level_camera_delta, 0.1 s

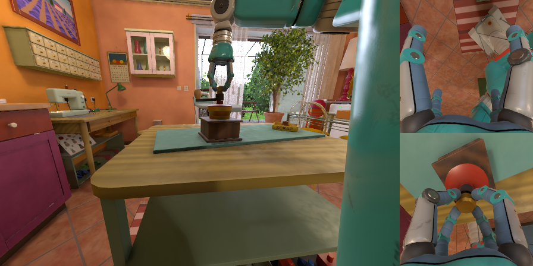R 69 -40 474, -1 100 0, 58 1 -82, 26, tips 0 -20 123, 19 0 123, 0 19 123, -20 0 124. L -294 -283 82, 0 100 0, 71 0 71, 126, tips 0 73 123, 73 0 123, 0 -73 123, -73 0 123. Base. Head -45 14. Camera 924, 0 24 97, 100 0 0

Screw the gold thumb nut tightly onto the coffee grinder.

R499502501500560500481t500522489i472500482m500473483r530500481 L500500500 B500500500
